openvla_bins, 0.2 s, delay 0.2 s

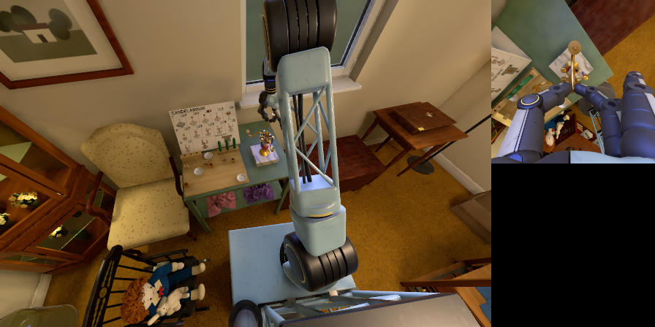R 133 -252 982, 6 56 83, 88 36 -31, 1, tips 0 -14 175, 30 102 174, 0 11 177, -30 95 176. Base. Head -7 54. Camera 1741, 0 -58 -81

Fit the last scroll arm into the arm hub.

131 136 142 129 132 136 0 128 128 128 128 128 128 128 128 128 128 128 128 128 128 128 128 128
